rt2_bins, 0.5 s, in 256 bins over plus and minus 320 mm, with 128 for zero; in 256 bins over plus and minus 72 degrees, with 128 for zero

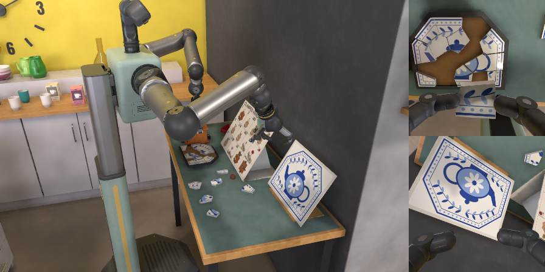R 466 -482 342, 45 14 -88, -47 88 -10, 41, tips 0 -30 130, 23 100 132, 0 28 131, -23 102 129. L 361 63 184, 4 3 -100, -20 -98 -3, 33, tips 0 26 130, 23 -89 140, 0 -25 131, -23 -79 145. Base. Camera -192 -1390 903, 33 83 -44, 92 -38 -3

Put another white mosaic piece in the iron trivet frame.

0 128 128 128 128 128 128 173 128 128 128 128 128 128 128 128 128 128 128 128 110 129 81 128 127 133 217 128 128 128 128 128 128 128 128 128 128 128 128 128 128 128
